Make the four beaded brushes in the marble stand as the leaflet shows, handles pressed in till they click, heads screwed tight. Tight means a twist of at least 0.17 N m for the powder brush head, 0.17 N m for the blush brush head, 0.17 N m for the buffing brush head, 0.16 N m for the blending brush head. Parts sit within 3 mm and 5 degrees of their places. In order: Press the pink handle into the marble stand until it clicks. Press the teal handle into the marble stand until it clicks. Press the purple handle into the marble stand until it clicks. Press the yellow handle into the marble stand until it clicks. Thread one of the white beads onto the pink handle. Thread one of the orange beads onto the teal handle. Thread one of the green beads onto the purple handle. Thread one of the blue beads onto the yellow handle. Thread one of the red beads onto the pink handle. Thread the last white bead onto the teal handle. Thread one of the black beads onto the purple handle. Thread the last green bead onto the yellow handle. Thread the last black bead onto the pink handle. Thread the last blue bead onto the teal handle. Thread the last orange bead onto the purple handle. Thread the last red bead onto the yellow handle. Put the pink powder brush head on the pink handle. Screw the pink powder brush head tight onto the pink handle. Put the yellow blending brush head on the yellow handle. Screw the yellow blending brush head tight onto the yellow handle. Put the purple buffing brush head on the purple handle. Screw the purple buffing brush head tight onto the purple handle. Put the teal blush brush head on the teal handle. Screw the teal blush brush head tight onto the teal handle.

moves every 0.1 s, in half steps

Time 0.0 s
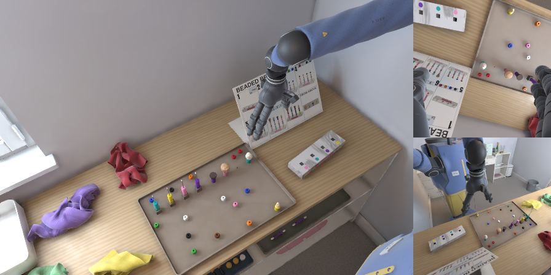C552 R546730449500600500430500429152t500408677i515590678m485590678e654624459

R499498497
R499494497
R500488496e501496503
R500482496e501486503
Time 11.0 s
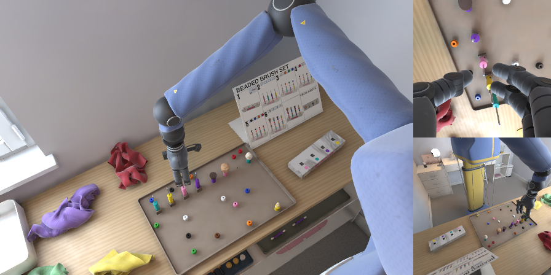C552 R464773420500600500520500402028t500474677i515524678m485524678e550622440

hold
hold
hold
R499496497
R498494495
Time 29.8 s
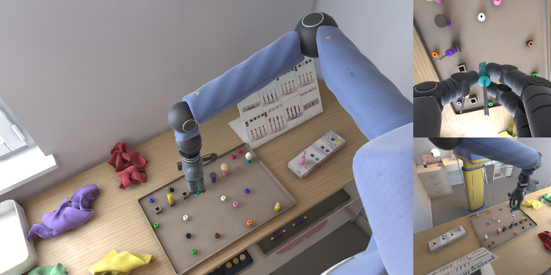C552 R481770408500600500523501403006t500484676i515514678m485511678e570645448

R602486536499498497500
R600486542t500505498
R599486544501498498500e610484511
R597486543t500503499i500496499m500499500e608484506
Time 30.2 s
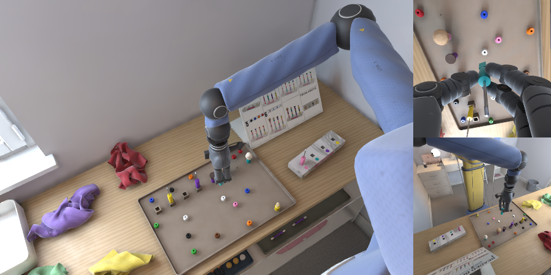C552 R503767418500600501524501403006t500484676i515514678m485511678e594643452

R597486543501496498500t500503499e613486501
R599486544e613488497
R598484545e615490492
R597486543498498499500e616494485
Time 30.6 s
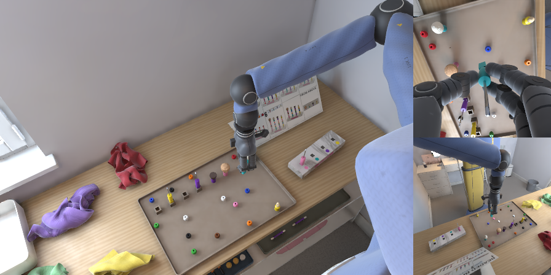C552 R525764428500600500526500403006t500484677i515514678m485512678e619640451

R597486543e614494480
R599486544501498498500e610494476
R599484544e610492471
R597484543501498498500
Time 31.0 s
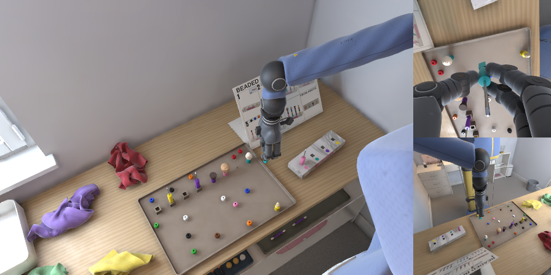C552 R546762438500600500527500404006t500484677i515514678m485512678e643638445

R597484543501498498500
R597486543501498498500
R597486543501498498500
R599486544e590500452
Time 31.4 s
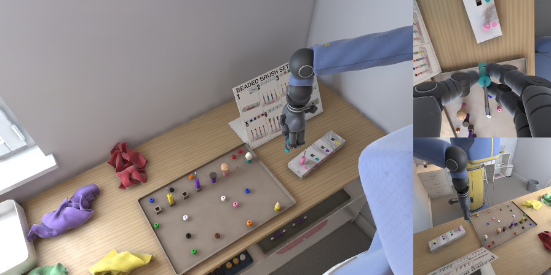C552 R568759448501600500529500404006t500484677i515514678m485512678e666638436

R598484545503498499500e589500450
R596486545e583504449
R595496542501498498500
R592510540i500495498
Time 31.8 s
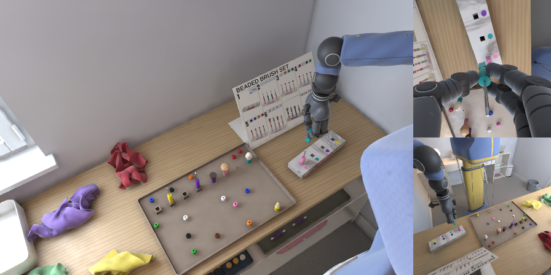C552 R590758458501600500530500405006t500484677i515514678m485512678e684639425

R566546530501498498500
R539580517
R517596506m500498499
R503594499t500504498i500495498e478512518
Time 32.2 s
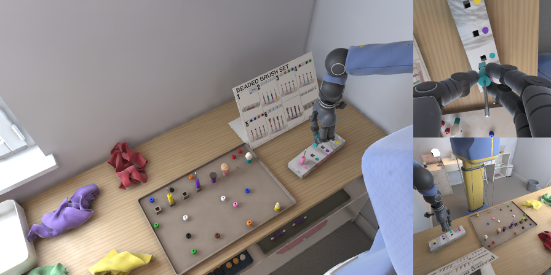C552 R598776462502600500531499405006t500484677i515514678m485511678e687643423

R498580495t500505498i500494498m500497499
R497558496
R500528496
R498506495
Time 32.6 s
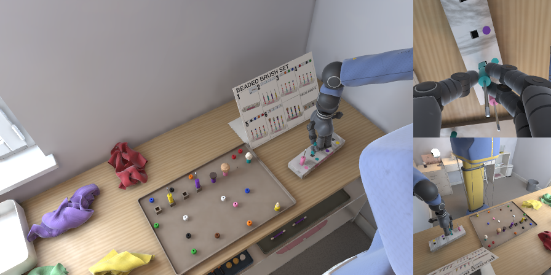C552 R598787462502600500531500405006t500484676i515513678m485511678e683645426

Rt500504499i500495498m500498500
R497496496t500503499i500496498m500499499
hold
Rm500499499
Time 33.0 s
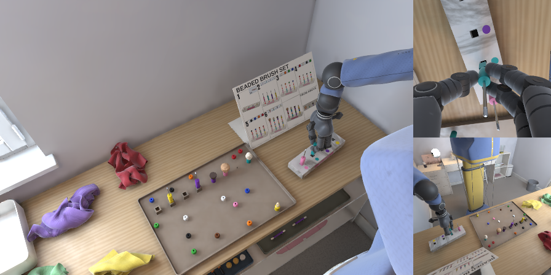C552 R598787462501600501531500405006t500484677i515513678m485511678e683645426

hold
R499496497
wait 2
R499502497499506502500
R499508497500510504500
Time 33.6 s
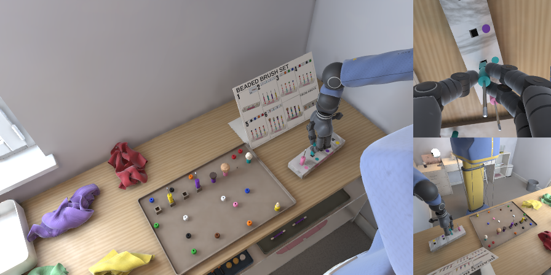C552 R597788462500600500528500404006t500484677i515514678m485511678e683645426

R500512496500508504500
R502510496
R499508497500502500500
R499510497
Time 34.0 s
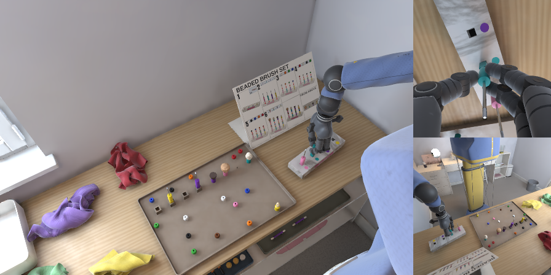C552 R597791462499600500526500403006t500484677i515513678m485511678e683646426

R499514497
R501516498
R501510498
hold
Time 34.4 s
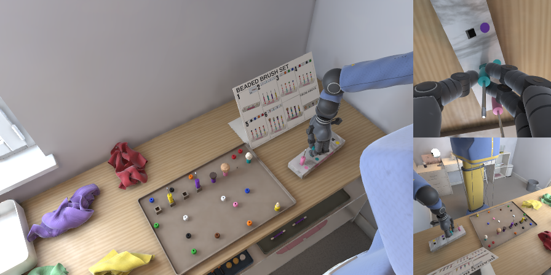C552 R598794462499600500525500403006t500484677i515513678m485511678e681647427

hold
hold
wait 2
R502496496
hold
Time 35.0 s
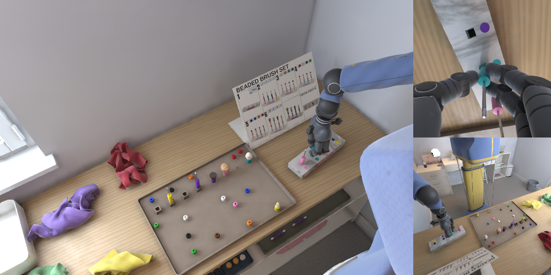C552 R598794462499600500525500403006t500484677i515513678m485511678e682647427

hold
hold
R499502497t500509496i500492497m500495498
R499508497t500516493i500487495m500489496
R499512497t500522489i500482492m500484493
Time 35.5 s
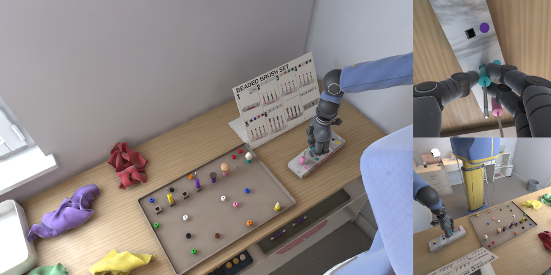C552 R598795462499600500525500403004t500485676i515513678m485510677e681647427

R499514497i500481492m500486494
R499516497
R500524496t500522489i500479490m500486494
R502524496t500525487i500478491m500483492
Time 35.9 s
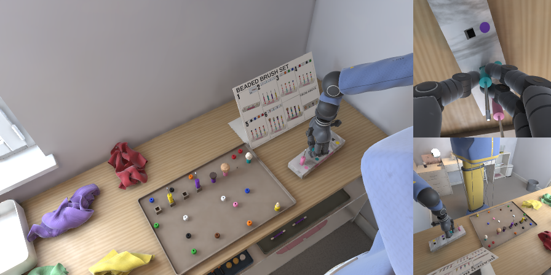C552 R598797462499600500525500403000t500487675i515513677m485507676e680648428

Rt500527486i500476490m500482491
R502514496
R500504496
R501496494i500476490
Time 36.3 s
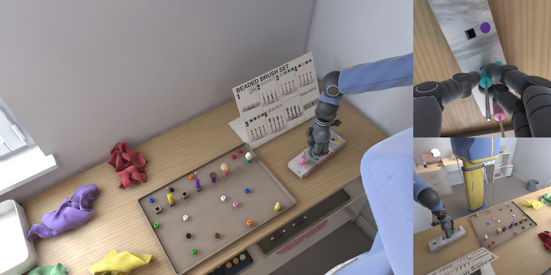C552 R598797462500600500525500403000t500488675i515513677m485505675e680648428

R501490494
R501488494
hold
hold
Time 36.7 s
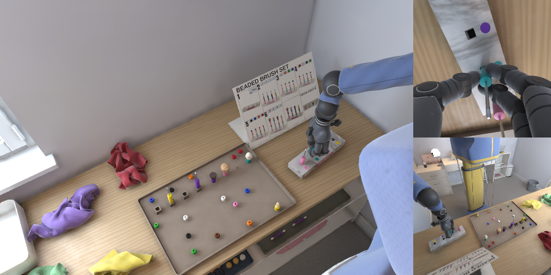C552 R598797462500600500525500403000t500487675i515513677m485504675e681648427

R500492496
R500494496t500521489i500481492m500489494
Rt500507497i500493498m500496498
Rt500499500i500501500m500501500
Rt500498500i500502500m500502500
Rt500498500i500503500m500504500
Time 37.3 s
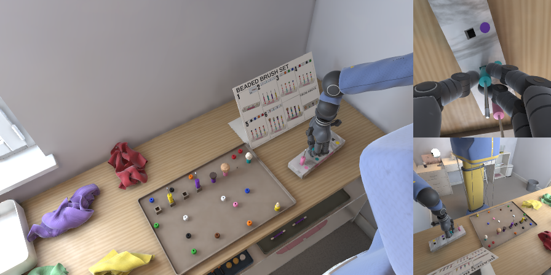C552 R598796462499600500525500403002t500485676i515515677m485505676e681648427

Rt500497500i500504500m500505500
Rt500494500i500507500m500514501
Ri500508501m500518503
Rt500497501m500519503
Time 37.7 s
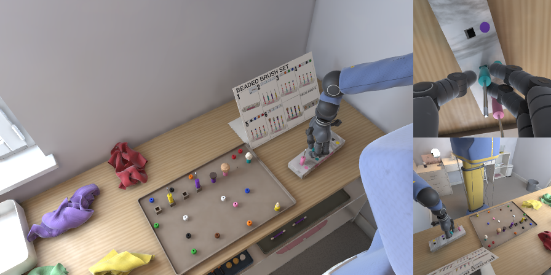C552 R598796462499600500525500403016t500479676i515521678m485516676e681648427

Ri500500501m500508502
R499494497i500498500m500500501
R499468497m500497500
R499436497m500497500
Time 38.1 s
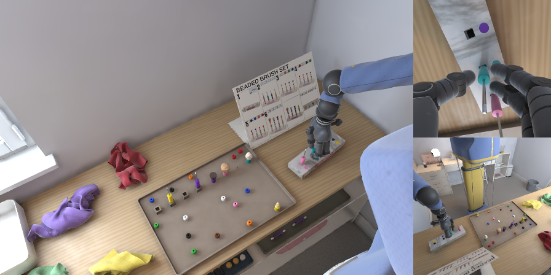C552 R598794462499600500526500403021t500478677i515521678m485522678e682647426

R500412496e526476484
R497398496t500496500i500503500m500503500
R481406493
R462426486i500503500
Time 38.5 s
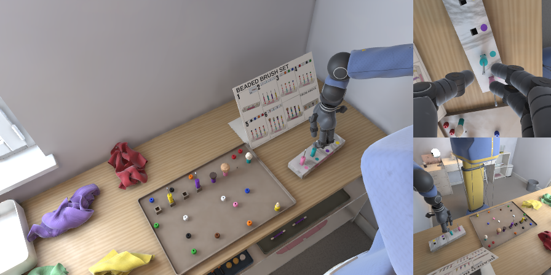C552 R596774461498600501526501403025t500476677i515523678m485523678e688643422

R432458480
R404486473t500499500
R393500468499502497500e414494558
R394500466e411492555
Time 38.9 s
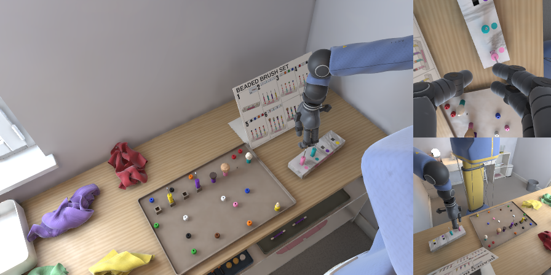C552 R578769456500600500525501403028t500474677i515524678m485525678e674641432

R398496468e411496546
R398496468499502502500e412500544
R398498468
R398500468
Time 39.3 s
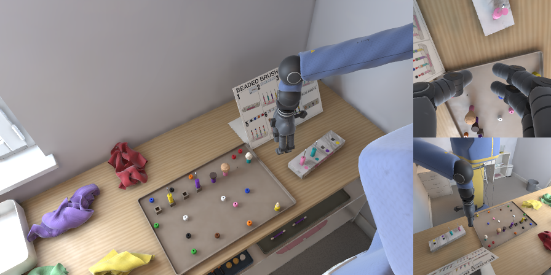C552 R556770450500600500524500403028t500474677i515524678m485525678e654640442

R396498467500502500500
R396496467e398504531
R396498467e398502526
R398498468e401504521
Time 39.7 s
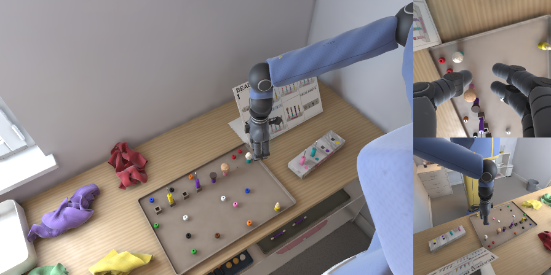C552 R532770444500600500523500403028t500474677i515524678m485525678e631641449

R398498468500502500500e401508516
R398498468e395508514
R395498469e396508507
R397498470e403510504
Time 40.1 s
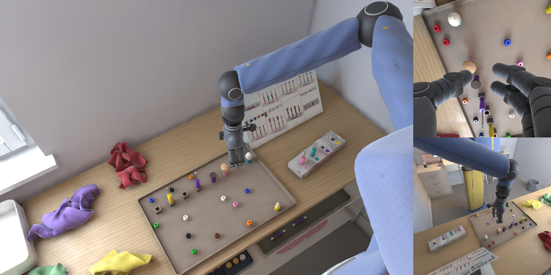C552 R510770437501600500522500402028t500474677i515524678m485525678e607642452

R397498470499502502500e398510499
R400502467e400514496
R399494471502502501500
R410502470
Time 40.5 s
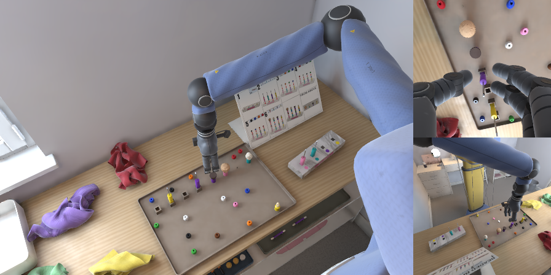C552 R487771431501600500520500402028t500474677i515524678m485525678e584644451

R431506478
R459518484
R482514491
R495502496
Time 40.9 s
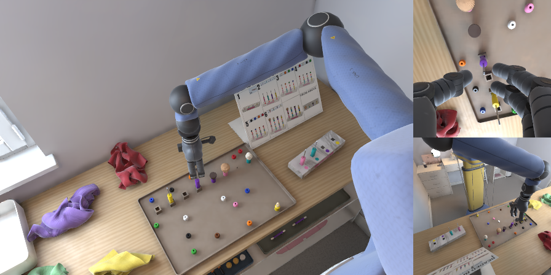C552 R477774428501600500520500402028t500474677i515524678m485525678e574646449

hold
hold
R497526496t500501500i500499500m500499500
R495556497t500504500i500497500m500496500
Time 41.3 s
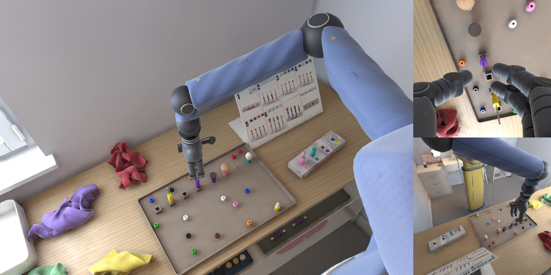C552 R476776428500600500520500402028t500474677i515524678m485524678e573648449

R497578496t500504499i500498499m500497499e486546493
R499584497t500502500i500498500m500498500e488550492
R501572498m500499500e488546492
R501554498e492534494
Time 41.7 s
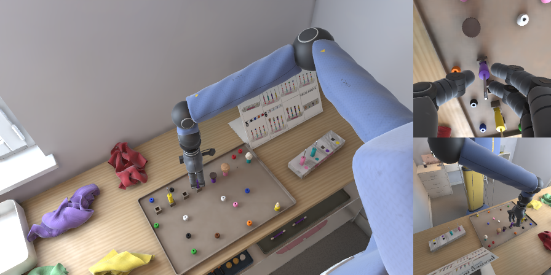C552 R476793428501600500520500402022t500477677i515522678m485522678e570658447

R499526497i500499500
R500506496
hold
Rt500505500i500496500m500496500
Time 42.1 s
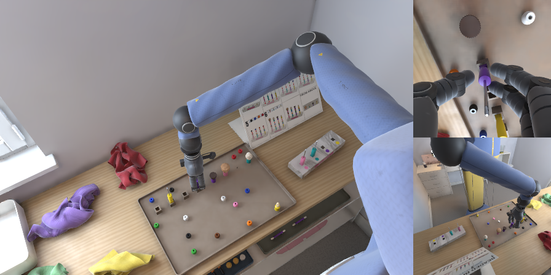C552 R476797428500600500520500402021t500477677i515521678m485521678e569659447

Ri500495500m500495500
Rt500505500i500495500m500495500
Rt500505500i500495500m500495500
Rt500505500i500495500m500495500
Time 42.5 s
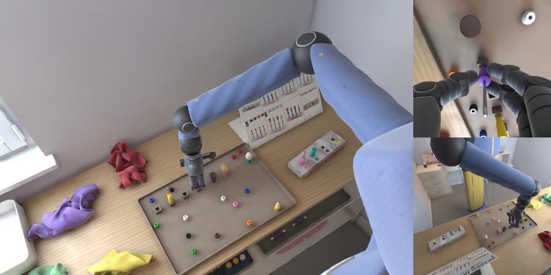C552 R476797428500600500520500402010t500483677i515516678m485516678e569659447

Rt500501500i500499500m500495500
Rm500495500
Ri500500499m500495500
Rt500504499i500497499m500499499
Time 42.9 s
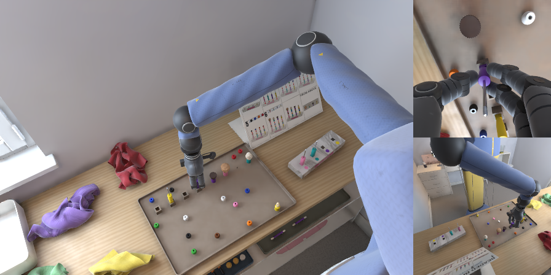C552 R476797428500600500520500402008t500483677i515516678m485511679e569659447

Rt500507497i500495498m500498498
R501496498t500506498i500496499
R499482497t500504499m500497499
R499464497i500496499
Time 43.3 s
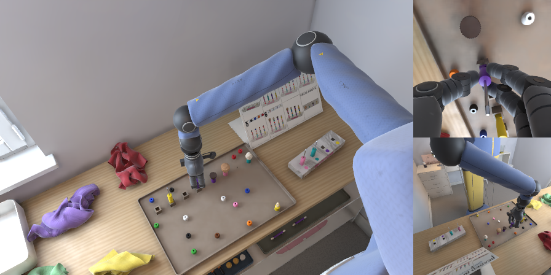C552 R476796428500600500520500402006t500485677i515515678m485511678e569659447

R499454497
R500452496
R500452496t500504498
R501458498
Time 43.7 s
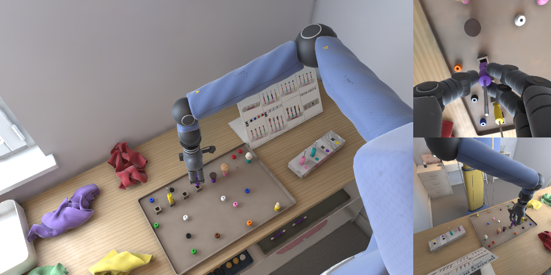C552 R476786428500600500520500402006t500485677i515515678m485511678e571653448

R501476498
R498490499
hold
Rt500505498i500495498
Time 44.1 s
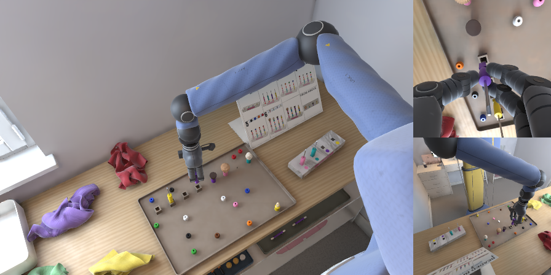C552 R476783428500600500520500402006t500485677i515515678m485511678e572652448

R505494498
R522480504
R543466512
R571470519e574480513
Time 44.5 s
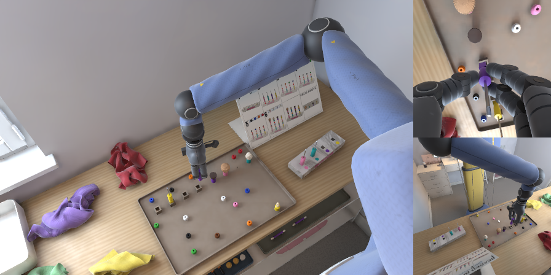C552 R481780430500600500520500402006t500485677i515515678m485511678e577650449

R595482528498498499500m500496498e591484513
R606486534498496499500e606482511
R604486533
R605486531498498499500
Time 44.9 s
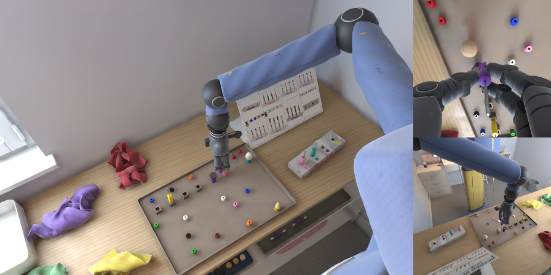C552 R503777437500600500522500402005t500485677i515515678m485510677e600646452

R603484530498496499500
R605486531e604486493
R604486533501498498500i500495498m500498499e599486488
R604486533499496497500e601490485
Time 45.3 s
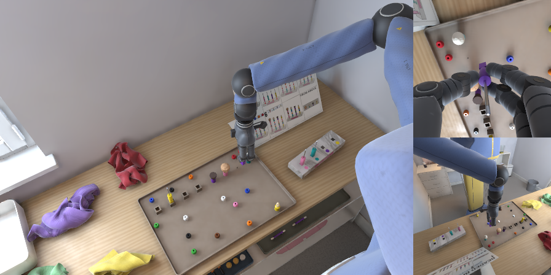C552 R526774444500600499524499403005t500485677i515515678m485511678e623643450

R605486531e601494480
R605488531e601496476
R604482533500498500500e600490473
R604486533500496500500e597494469
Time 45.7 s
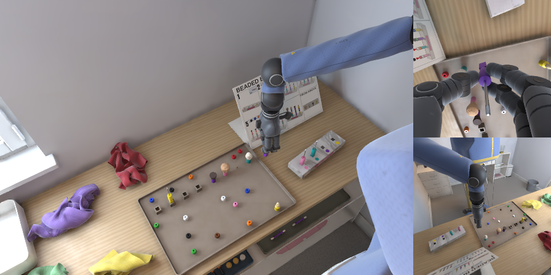C552 R549772452500600498526498403005t500485677i515515678m485511678e646640445

R605486531501496498500
R602486532
R604486533499498497500
R607486532
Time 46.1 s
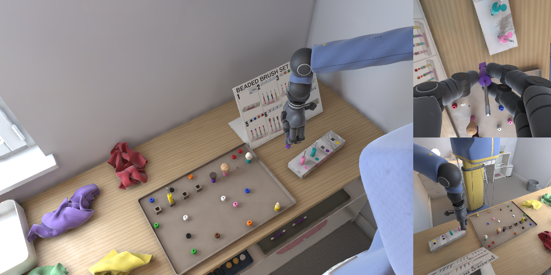C552 R569769459501600498528498404005t500485677i515515678m485511678e667640436

R607486532500496500500
R602486532500496500500
R604488533
R600500533501498498500
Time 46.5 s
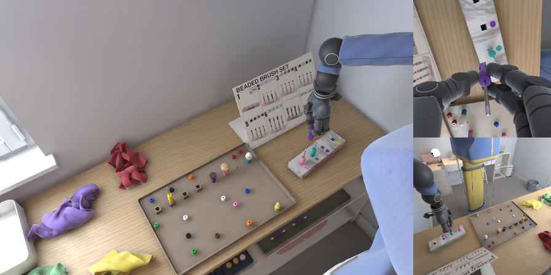C552 R595767467501600497530497405005t500485677i515515678m485511678e685641425

R593520528501496498500
R566552519
R533578509e488508510
R510578503501500498500
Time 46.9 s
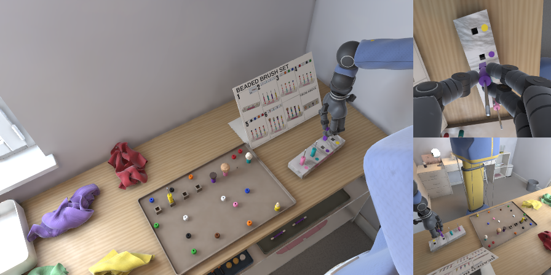C552 R610778472501600497532496405005t500485677i515515678m485511678e689643421

R500558500
R500528496
R501504494
hold
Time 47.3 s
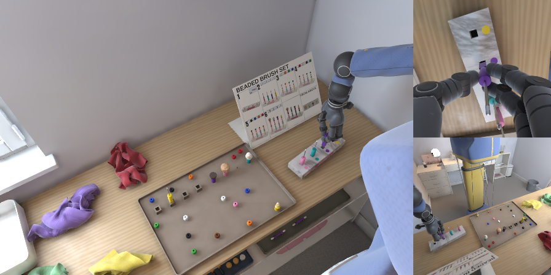C552 R611786472502600497532496405005t500485677i515515678m485511678e687644423

hold
hold
hold
R496498498
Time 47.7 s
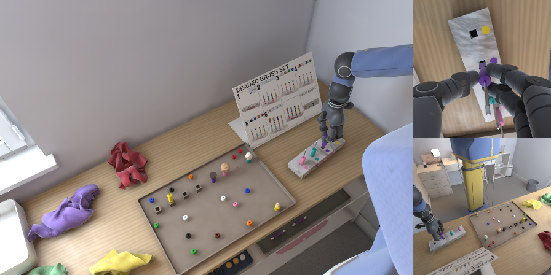C552 R611786472502600497532497405005t500485677i515515678m485511678e687644423

hold
R498496499
hold
R499496497
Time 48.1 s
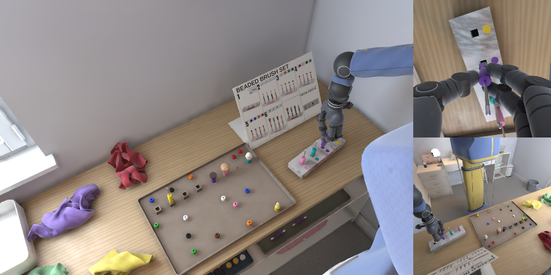C552 R610786473502600497532497405005t500485677i515515678m485511678e687644423

hold
R500500496500502500500
R501506494502504501500
R501510494502504501500
R503510495
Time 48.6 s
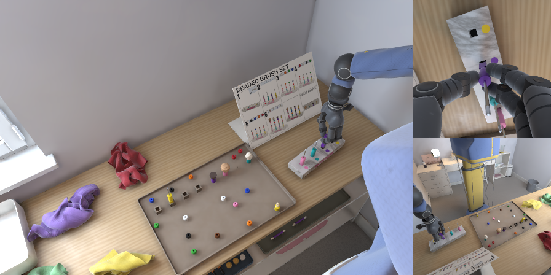C552 R610788472501600498530497405005t500485677i515515678m485511678e687645423

R500510496
R499508497
R499510497
R499516497i500494498m500498500
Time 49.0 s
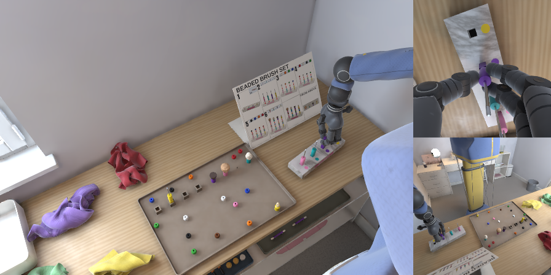C552 R610791472501600498530497405005t500485677i515515678m485511678e686645424

R502516496
hold
hold
hold
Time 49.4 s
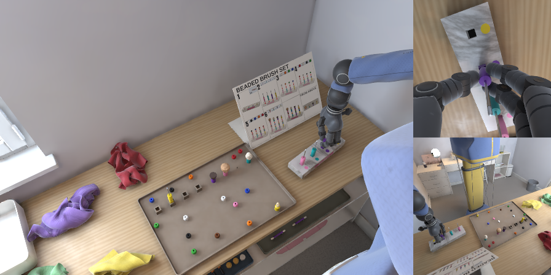C552 R611794472501600498530497405005t500485677i515515678m485511678e685646424

R499496497
hold
hold
hold
